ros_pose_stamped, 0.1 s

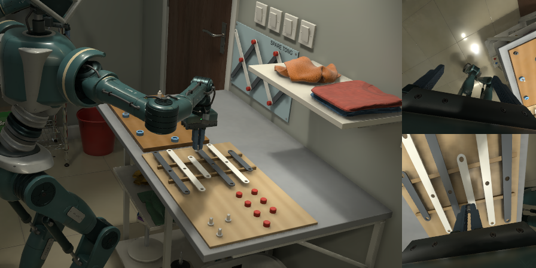R 323 -441 85, 0 0 -100, -91 42 0, 8. L 331 358 253, 0 0 -100, 42 -91 0, 110. Base. Camera -916 -1443 862, 71 57 -42, 65 -76 7
right_pose: {position: {x: 0.3226, y: -0.4411, z: 0.0853}, orientation: {x: 0.538, y: -0.843, z: 0.001, w: 0.003}}
right_gripper: {position: 0.0085}
left_pose: {position: {x: 0.3306, y: 0.3583, z: 0.2532}, orientation: {x: -0.976, y: -0.217, z: -0.001, w: 0.001}}
left_gripper: {position: 0.1100}
base: {forward: 0.0000, left: 0.0000, turn_left: 0.000}

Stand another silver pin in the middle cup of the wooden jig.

right_pose: {position: {x: 0.3492, y: -0.3975, z: 0.0853}, orientation: {x: 0.538, y: -0.843, z: -0.004, w: 0.001}}
right_gripper: {position: 0.0005}
left_pose: {position: {x: 0.3306, y: 0.3583, z: 0.2530}, orientation: {x: -0.976, y: -0.217, z: -0.001, w: 0.000}}
